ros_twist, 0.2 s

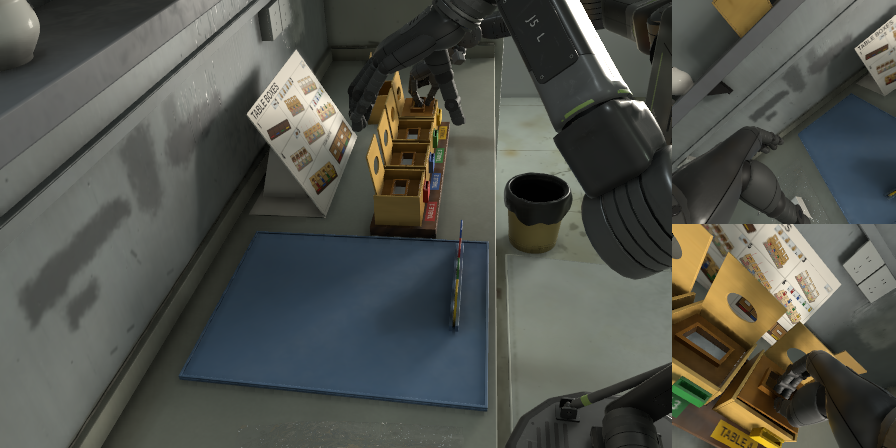R 517 -583 117, 6 -10 -99, 100 2 6, 0, tips 14 39 124, 23 54 125, 7 54 126, -10 43 56, -22 41 51. L 433 289 473, 0 0 -100, -100 0 0, 96, tips 15 12 123, 21 -106 124, 4 -106 125, -13 -107 122, -28 -104 102. Base. Camera 332 990 793, 24 -80 -56, -97 -23 -9

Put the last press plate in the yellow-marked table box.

right_twist: {linear: {x: 0.003, y: -0.001, z: -0.042}, angular: {x: 0.22, y: -0.02, z: 0.00}}
right_gripper: {position: 0.000}
right_thumb: {thumb_x: 0.000, thumb_y: 0.000, thumb_z: 0.000}
right_index: {index_x: 0.000, index_y: 0.000, index_z: 0.000}
right_middle: {middle_x: 0.000, middle_y: 0.000, middle_z: 0.000}
right_ring: {ring_x: 0.000, ring_y: 0.000, ring_z: 0.000}
right_little: {little_x: 0.000, little_y: 0.000, little_z: 0.000}
left_twist: {linear: {x: 0.000, y: 0.000, z: 0.000}, angular: {x: 0.00, y: 0.00, z: 0.00}}
left_gripper: {position: 0.096}
left_thumb: {thumb_x: 0.000, thumb_y: 0.000, thumb_z: 0.000}
left_index: {index_x: 0.000, index_y: 0.000, index_z: 0.000}
left_middle: {middle_x: 0.000, middle_y: 0.000, middle_z: 0.000}
left_ring: {ring_x: 0.000, ring_y: 0.000, ring_z: 0.000}
left_little: {little_x: 0.000, little_y: 0.000, little_z: 0.000}
cmd_vel: {linear: {x: 0.000, y: 0.000}, angular: {z: 0.00}}
